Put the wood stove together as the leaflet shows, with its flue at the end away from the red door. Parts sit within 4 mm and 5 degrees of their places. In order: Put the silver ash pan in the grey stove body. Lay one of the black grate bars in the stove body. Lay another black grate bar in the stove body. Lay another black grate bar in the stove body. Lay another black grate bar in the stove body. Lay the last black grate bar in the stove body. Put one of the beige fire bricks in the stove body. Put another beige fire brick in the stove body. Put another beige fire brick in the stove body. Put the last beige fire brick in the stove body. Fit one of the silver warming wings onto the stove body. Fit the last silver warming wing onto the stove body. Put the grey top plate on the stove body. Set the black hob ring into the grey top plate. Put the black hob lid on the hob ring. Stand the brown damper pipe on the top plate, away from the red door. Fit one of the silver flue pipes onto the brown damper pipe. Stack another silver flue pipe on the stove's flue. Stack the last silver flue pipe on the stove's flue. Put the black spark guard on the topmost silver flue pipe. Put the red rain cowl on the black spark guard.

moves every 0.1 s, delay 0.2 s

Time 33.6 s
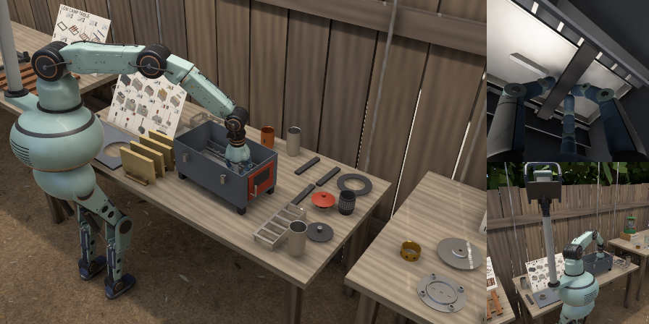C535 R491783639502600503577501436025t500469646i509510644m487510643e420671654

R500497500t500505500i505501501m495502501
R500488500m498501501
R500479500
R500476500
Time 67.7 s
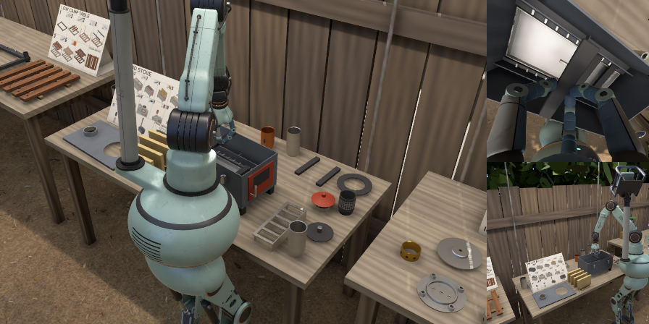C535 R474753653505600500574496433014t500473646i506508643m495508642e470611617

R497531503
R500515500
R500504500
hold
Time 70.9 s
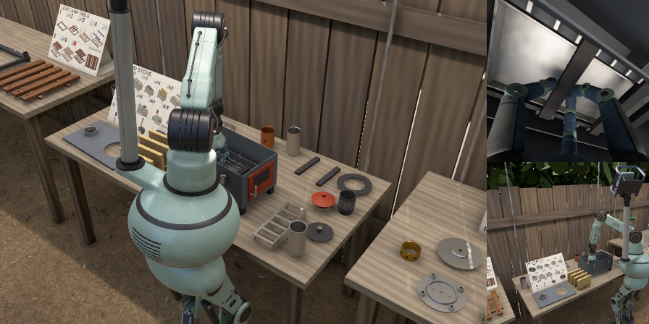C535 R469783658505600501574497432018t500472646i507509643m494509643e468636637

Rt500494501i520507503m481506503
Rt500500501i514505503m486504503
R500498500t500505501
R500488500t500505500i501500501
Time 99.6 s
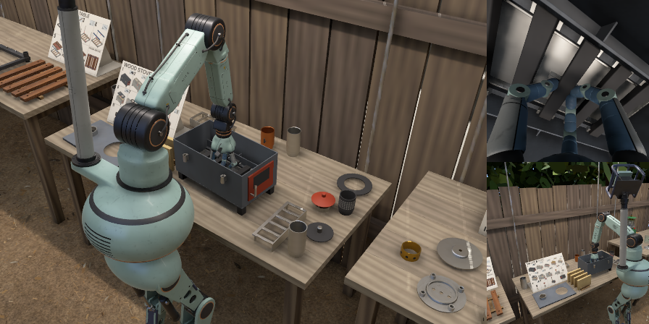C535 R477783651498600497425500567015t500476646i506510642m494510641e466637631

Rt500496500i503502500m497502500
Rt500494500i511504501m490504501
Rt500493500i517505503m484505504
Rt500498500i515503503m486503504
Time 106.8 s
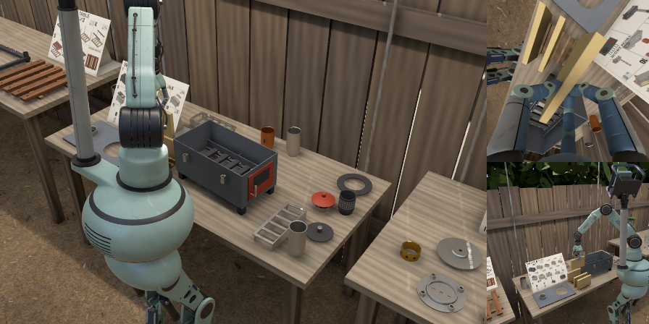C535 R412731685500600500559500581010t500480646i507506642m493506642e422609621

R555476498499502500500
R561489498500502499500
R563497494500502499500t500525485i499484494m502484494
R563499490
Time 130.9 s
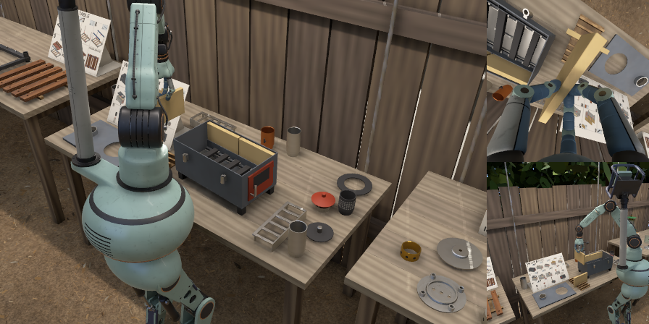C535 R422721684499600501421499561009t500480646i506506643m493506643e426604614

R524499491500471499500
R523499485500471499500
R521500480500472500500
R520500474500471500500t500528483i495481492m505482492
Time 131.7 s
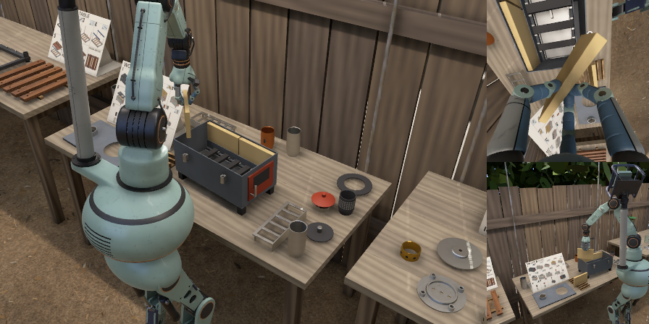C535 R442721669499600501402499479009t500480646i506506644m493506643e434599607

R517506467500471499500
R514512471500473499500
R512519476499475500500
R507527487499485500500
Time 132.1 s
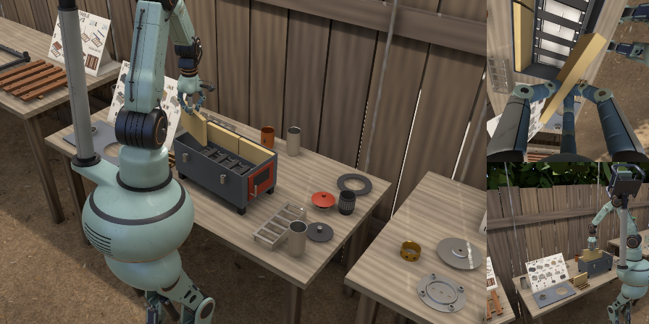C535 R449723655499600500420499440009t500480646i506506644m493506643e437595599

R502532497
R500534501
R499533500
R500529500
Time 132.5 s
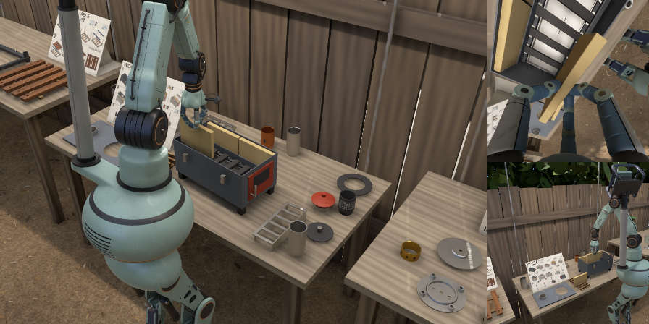C535 R452736650498600499433498426009t500480646i506506644m493506643e440598604

R500523500
R500514500
hold
hold
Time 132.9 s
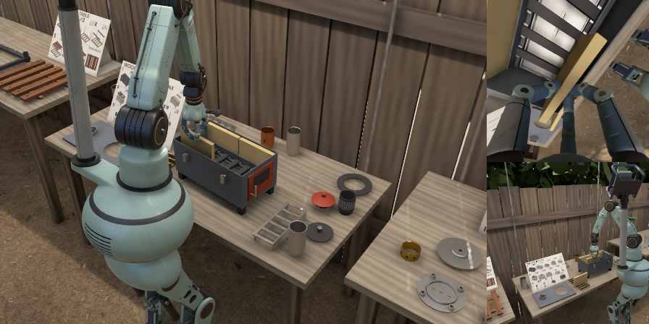C535 R452748650499600499432498426009t500480646i506506644m493506643e443605614

hold
hold
R498499501500499500500
R496499502
R495499502500499500500
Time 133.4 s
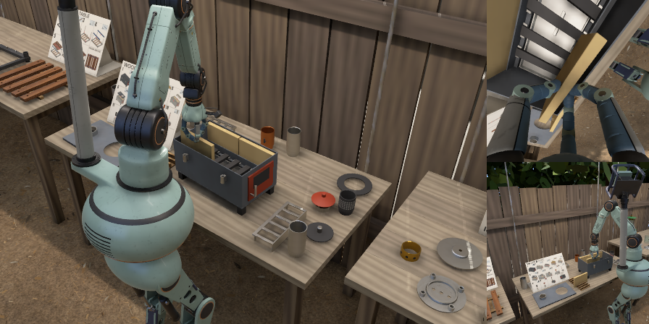C535 R452748650499600499432499426009t500480646i506506644m493506643e444606614

R495500501
R496500499500499500500
R496500497
R496500496
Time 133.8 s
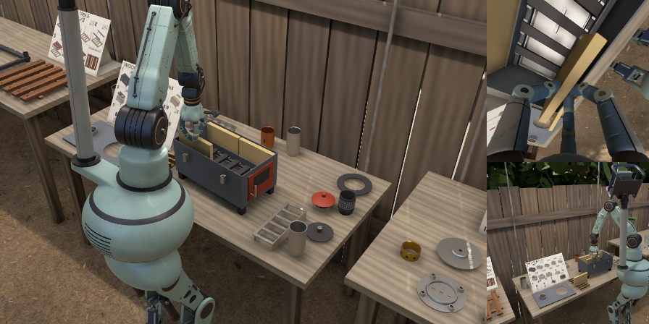C535 R450748651499600499434499425009t500480646i506506644m493506643e443606615

R496501496
R497501496
R497500496
R497500496
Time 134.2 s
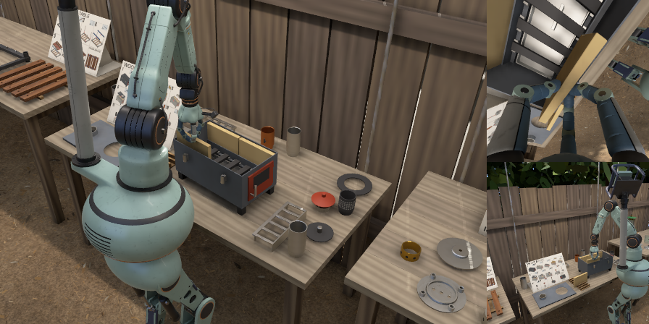C535 R448749649499600499434498425009t500480646i506506644m493506643e442606615

R496501496
R497502497
R498503498
R499504499
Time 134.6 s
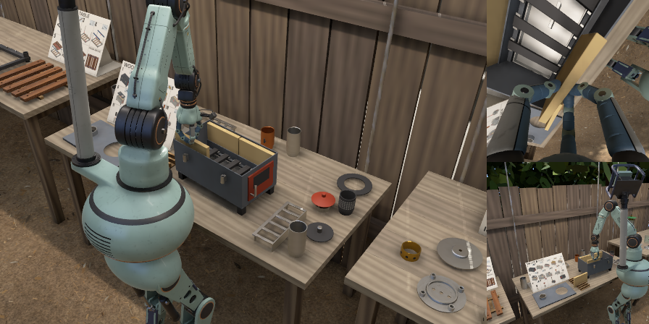C535 R447749648499600499434499425009t500480646i506506644m493506643e441606615

R500504500
R500505500
R500505500
R500504500
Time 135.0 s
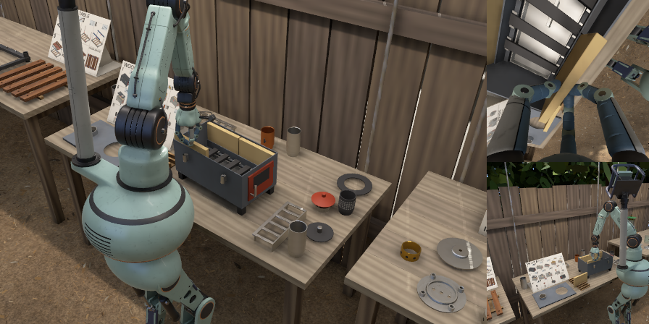C535 R446751647499600499434499425009t500480646i506506644m493506643e441607616

R500504500
hold
hold
hold
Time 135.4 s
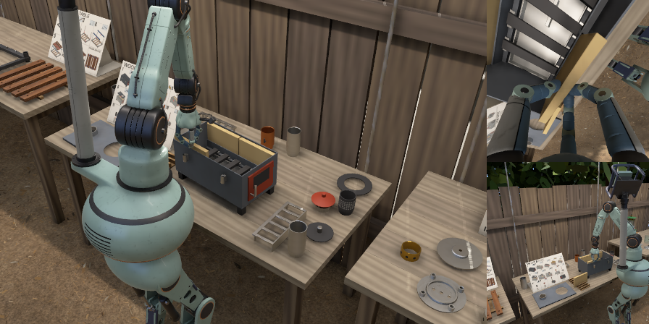C535 R446753647499600499434499425009t500480646i506506644m493506643e442608618

R500500500t500515493i496492497m504493497
Rt500499500i499500500m501500500
Rt500498500i502501500m498501500
Rt500496500i504502500m496502500
Rt500495500i512505501m490505501
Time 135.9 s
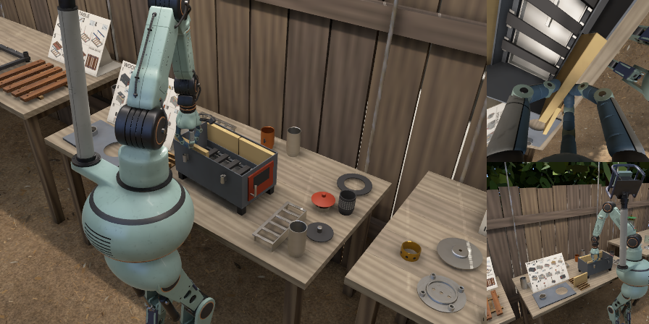C535 R446754647499600499434499425012t500478647i506507644m493507644e442609618

Rt500496500i512505502m489505502
Rt500501500i510504502
Rt500502500i506502502m495502502
R500494500m497501501
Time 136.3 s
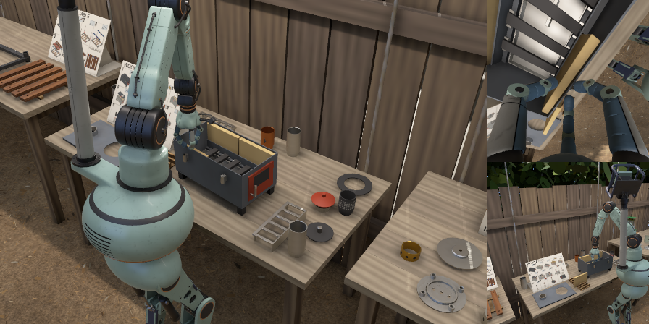C535 R446753647499600499434499425029t500473647i517511645m483511645e442609618

R500482500
R500475500i501500500
R499475499m499500500
R500482500
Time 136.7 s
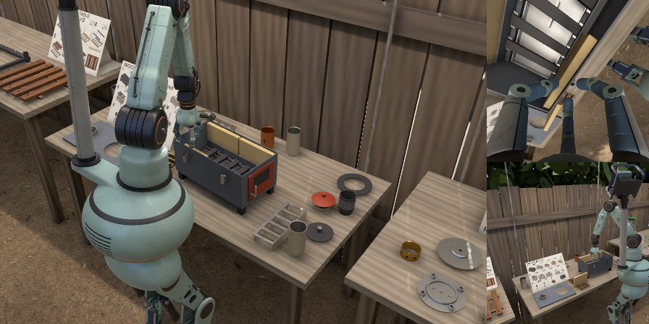C535 R446748647499600499434499425033t500475647i521512647m479513646e441606615

R500492500
hold
hold
R500500505500510500500t500499500i501501500m499500500
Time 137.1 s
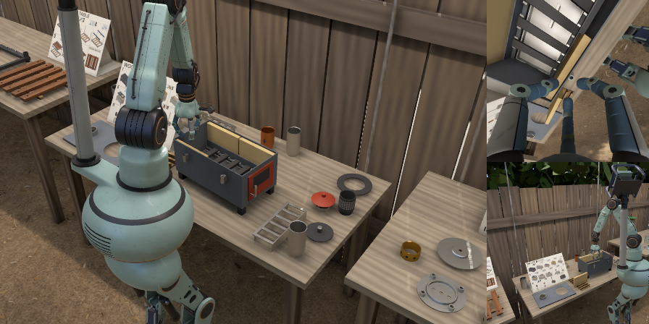C535 R446742647499600499434499425033t500475647i521512647m479513646e440601609

R499500509500521500500
R498500511500527500500
R498500511500528500500
R498500512500529499500
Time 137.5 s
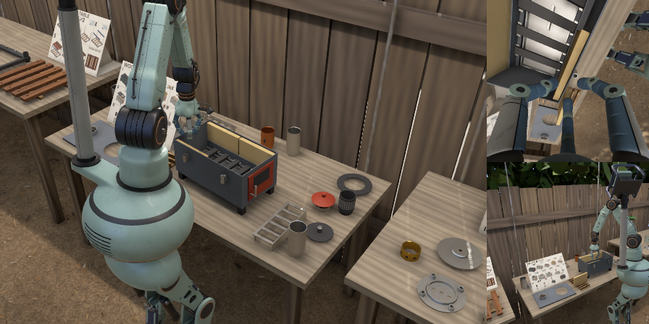C535 R446742650499600499420499440035t500474647i522513647m478513647e439602610

R497500512500529500500
R497500512500529500500
R498501512500529500500
R498501512500529500500
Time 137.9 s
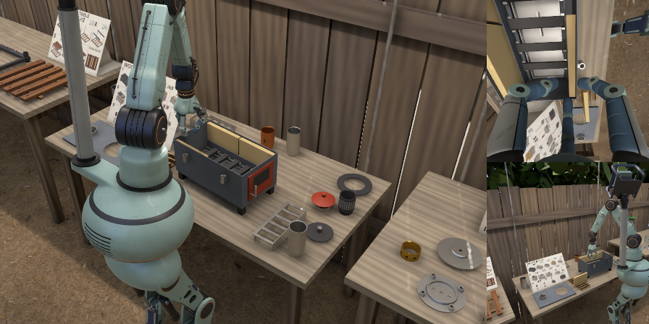C535 R444742655499600500402499479035t500474647i522513647m478513647e439603612

R498500511500529500500
R498500512501529500500
R498500512500529500500
R498500512500529500500
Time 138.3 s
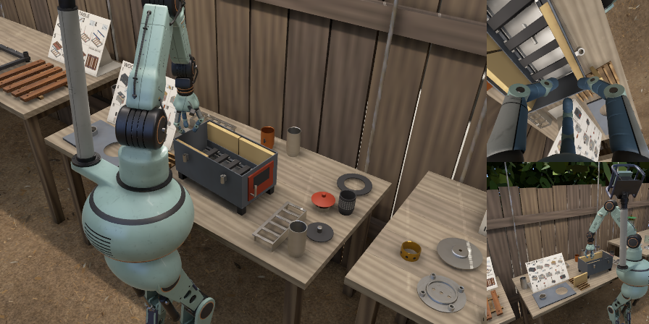C535 R444742660499600500403499523035t500474647i522513647m478513647e438605614

R498500512500529500500
R498500512500529500500
R498501511500529500500
R498501511501529500500
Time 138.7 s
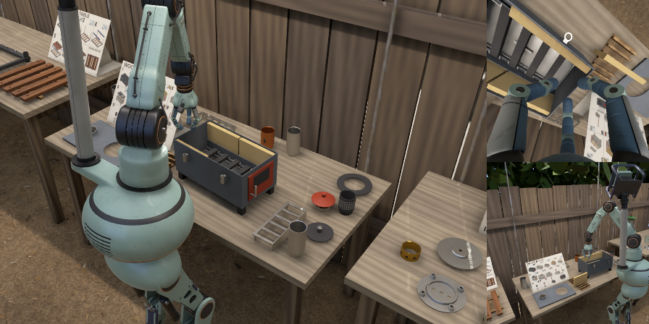C535 R443742665500600500422500562035t500474647i522513647m478513647e437607617

R498501511500529500500
R497500512500529500500
R497501512500529500500
R498501512500530500500
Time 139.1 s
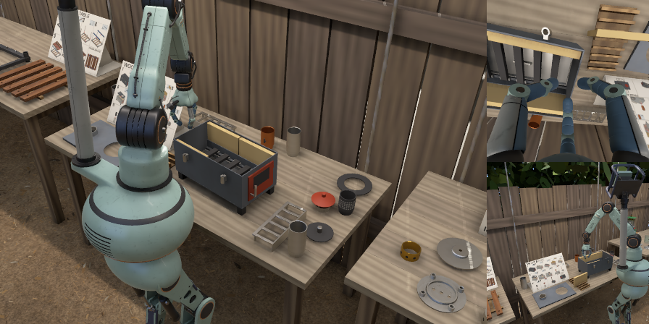C535 R442743670500600500456500590035t500474647i522513647m478513647e437609619

R499502511500529500500
R498503509500527500500
R498503508501523500500
R499502505501514500500
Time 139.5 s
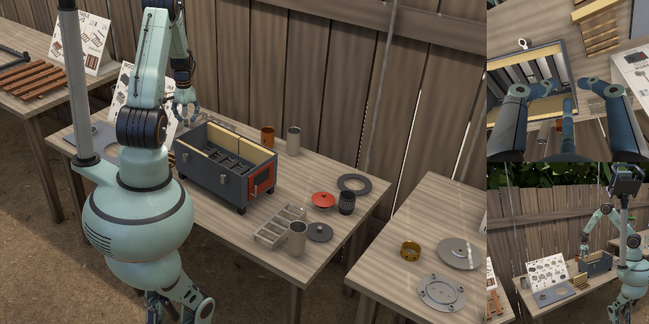C535 R441744675500600499498501600035t500474647i522513647m478513647e436611622

hold
hold
hold
B499502500
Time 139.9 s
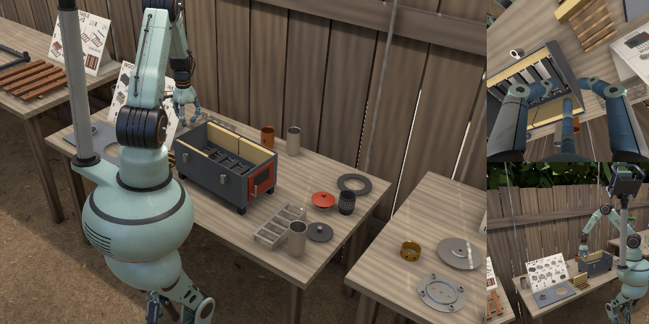C535 R440744677500600500516500599035t500474647i522513647m478513647e436612623

B494507500
B488514500
B482520500
B477526500
B473531500
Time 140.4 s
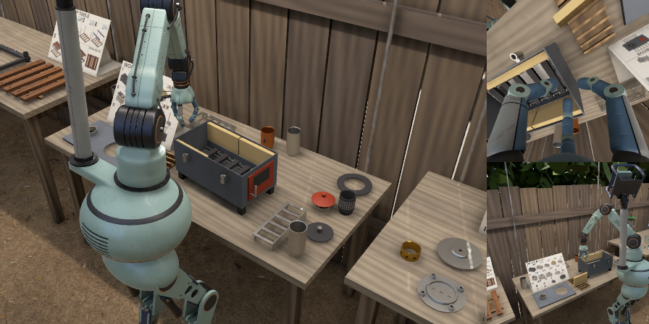C535 R437744677500600500515500599035t500474647i522513647m478513647e432612623

B472533500
B471533500
B472532500
B475529500
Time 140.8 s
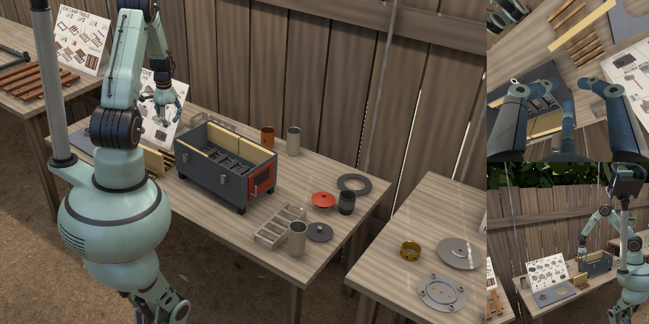C535 R420744675500600500515500599035t500474647i522513647m478513647e415612622

B479524500
B484518500
B490512500
hold
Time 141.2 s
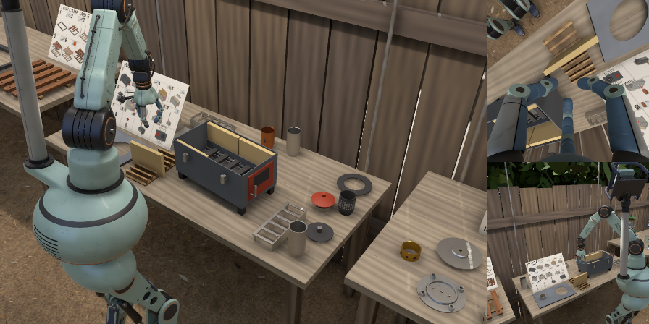C535 R403744674501600500515500599035t500474647i522513647m478513647e398612621

hold
hold
hold
hold
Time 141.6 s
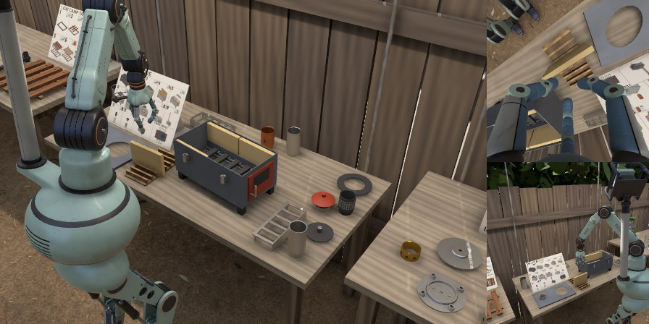C535 R399744674500600500515500599035t500474647i522513647m478513647e394612621

hold
hold
hold
R500512499500509500500
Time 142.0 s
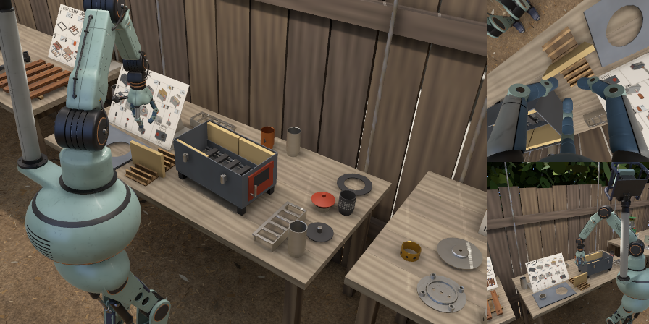C535 R399744674500600500515500599035t500474647i522513647m478513647e394612621

R499526499500518500500
R499535499500523500500
R500537500500524500500
R500531500500520501500
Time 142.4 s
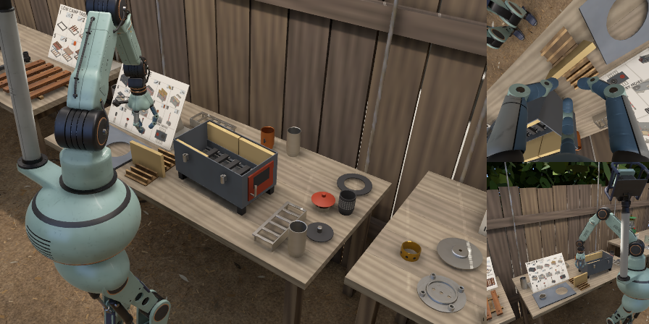C535 R399752674500600500533500595035t500474647i522513647m478513647e395615624

R500523500501515501500
R500512499501508500500
hold
R500500500500500500500
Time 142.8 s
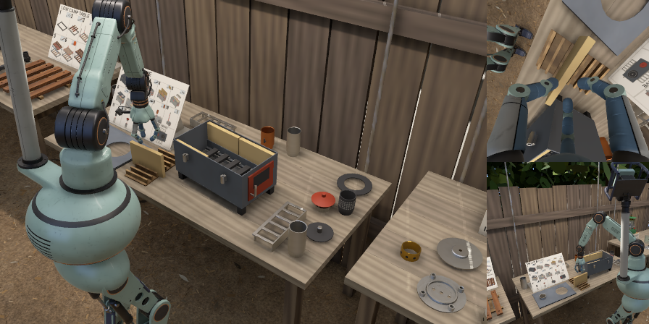C535 R399764674500600500557500582035t500474647i522513647m478513647e396624631

hold
R500502500
R501511500
R502521500
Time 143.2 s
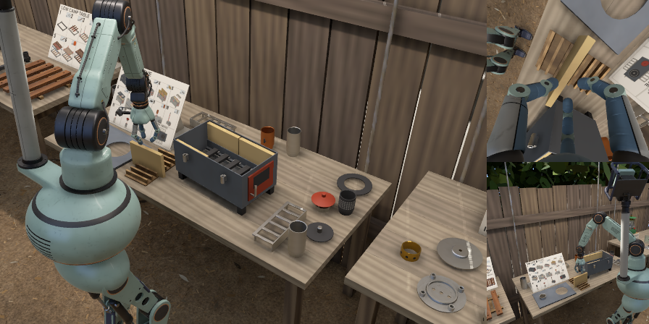C535 R399764674500600500557500582035t500474647i522513647m478513647e396625631

R501525500
R500523500
R500514500500501500500
hold
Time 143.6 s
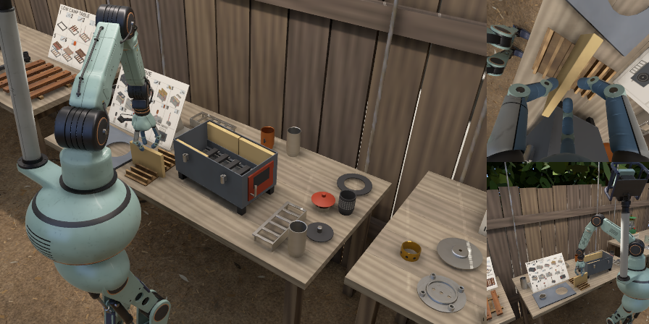C535 R399773674500600500557500582035t500474647i522513647m478513647e397630635

R500500500500500500500
hold
Rt500506500i495497500m505497500
Rt500512500i490494500m510494500
Rt500511500i490494500m510494500
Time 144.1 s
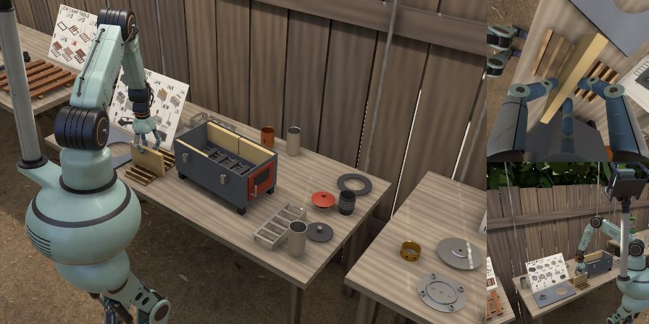C535 R399775674500600500558500582035t500475647i522513647m478513647e397633637

Rt500505498i493496497m507496497
Rt500512492i486490490m515490489
R500500500t500520487i479485483m522485483
Rt500521487i482486486m518486486
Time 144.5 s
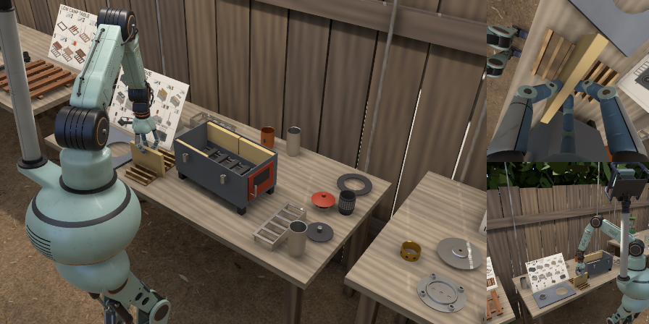C535 R399775673500600500558500582019t500481647i513510646m486509646e397633637

Rt500523487i488487490m511486490
Rt500523487i490486491
Ri490485491m509485491
Rt500522487i491485491m509484491
hold
Ri492484491m508483491
R500493500
R500482500i493484491m507483491
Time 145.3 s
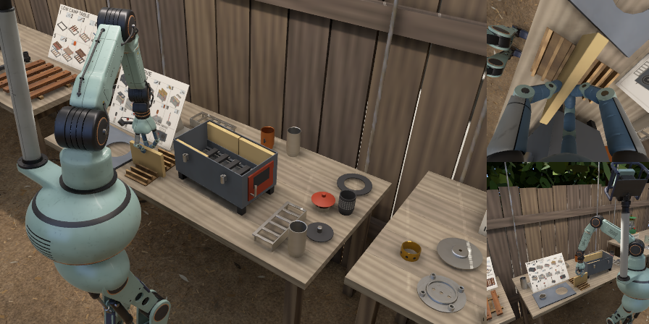C535 R399775674500600500558501582010t500482646i507508642m494508642e397633637

R500472500500502500500
R501464499500506500500i494484492m505483492
R503457498500514500500t500522488i485488487m515488487
R506449496500523500500
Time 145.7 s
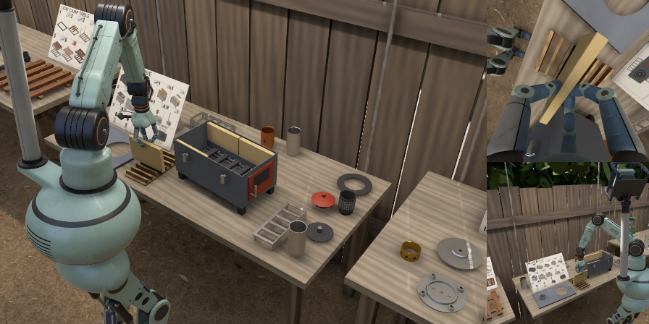C535 R399767674500600500560500580010t500481646i507507642m494507642e396628633

R509448493500528500500
R512454491500529500500
R516459490500530500500
R519465489499530500500
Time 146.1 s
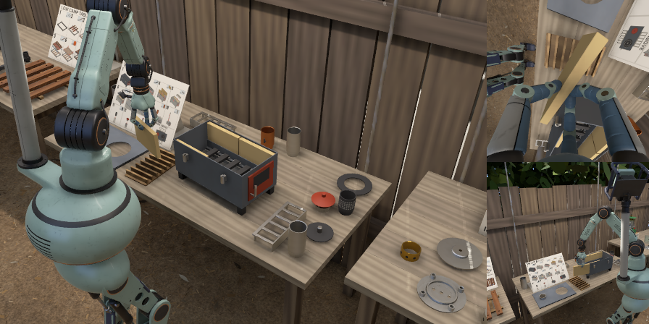C535 R402745672500600501583500555009t500481646i506508641m494508641e396613622

R521471487499530500500
R522475486500530500500
R524479485500529500500i486487488m514487488
R525482484500530500500
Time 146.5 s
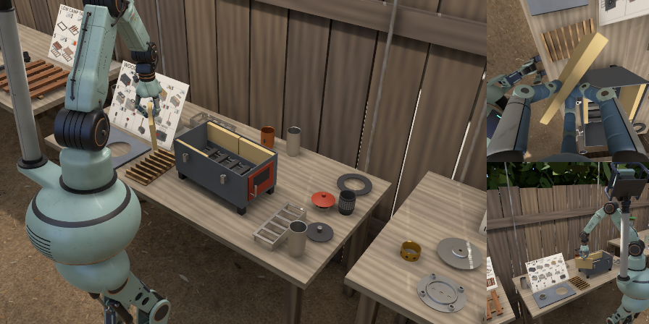C535 R411731666500600500599500513009t500481646i506508641m494508641e398604610

R527485484500530500500
R528488483500529500500
R529490482500529500500
R529493482500529500500
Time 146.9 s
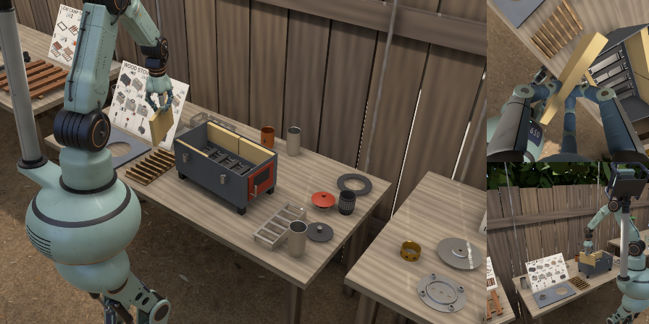C535 R422724660500600501595500468009t500481646i506508641m494508641e401599602

R531495481499530499500
R532496481499530499500
R532498480500529500500
R532499480500529500500i486486488m513486488
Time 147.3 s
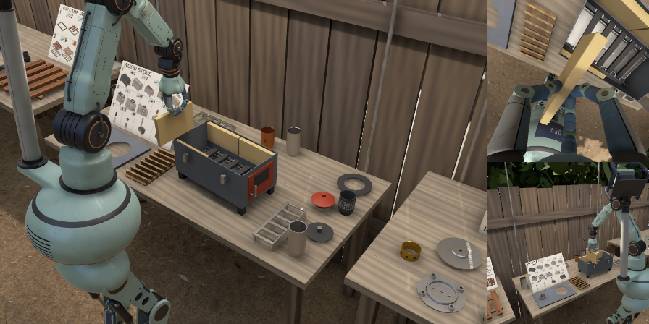C535 R435721651500600500571500429009t500481646i506508641m494508641e405597596

R532499480500530499500
R532500480500530499500
R532500480499529500500
R532501480499529500500
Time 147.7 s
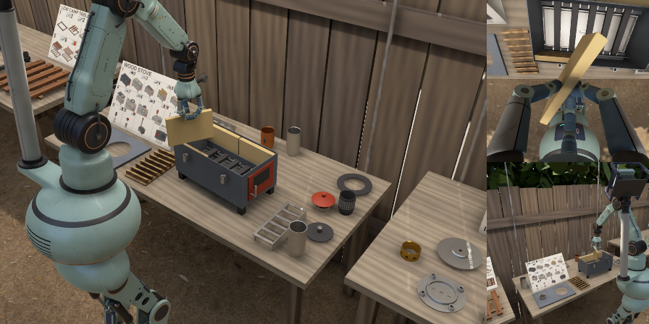C535 R450721643501600501533500405009t500481646i506508641m494508641e410597593

R533502480500530499500
R533502480500530499500
R532502481500530500500
R530504481499529500500
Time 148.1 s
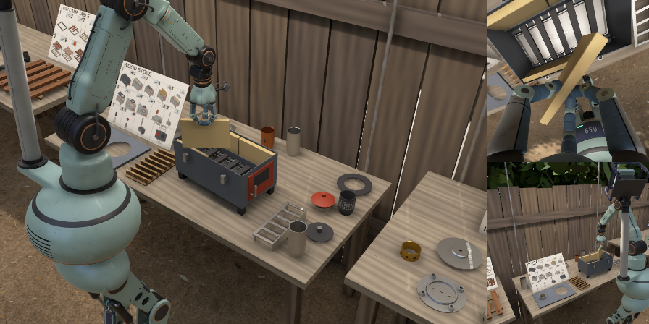C535 R464722634500600500488500401009t500481646i506508641m494508641e416598591

R529506482499529499500
R528511483500530499500
R521518487500523500500
R510528494500511500500
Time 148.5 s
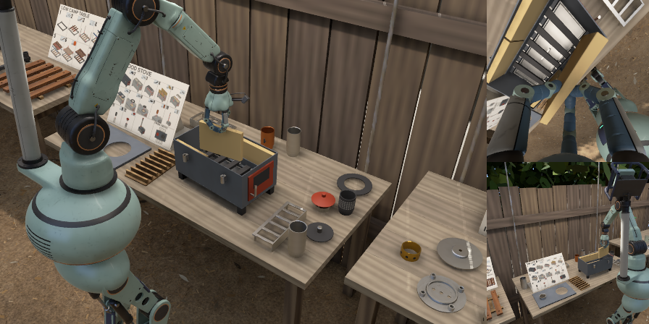C535 R477724626500600499446499416009t500481646i506508641m494508641e424601590

R502534499i486488488m514487488
R499535501
R499533501
R500528500
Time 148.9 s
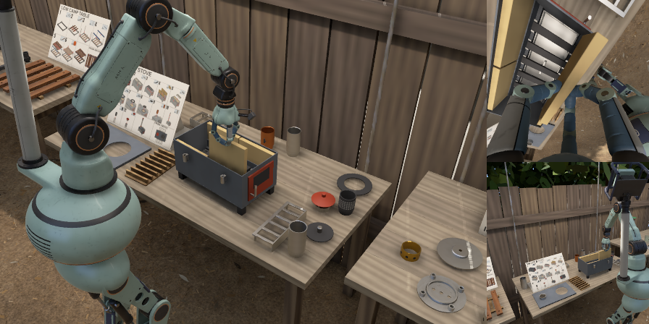C535 R481737623500600499433499426009t500481646i506508641m494508641e432607592

R500519500
R500508500
hold
hold
